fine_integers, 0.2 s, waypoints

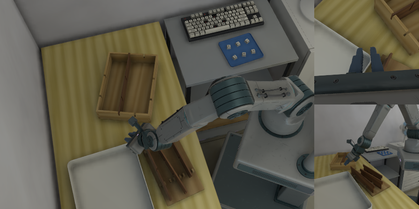R 568 259 128, 65 -14 -75, -20 -98 1, 14. Camera 190 741 1451, 22 -43 -87, -93 -38 -5
56817,25943,12755,28531,-2922,10759,1432

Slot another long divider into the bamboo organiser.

52203,27715,12353,26785,-5917,11268,1432
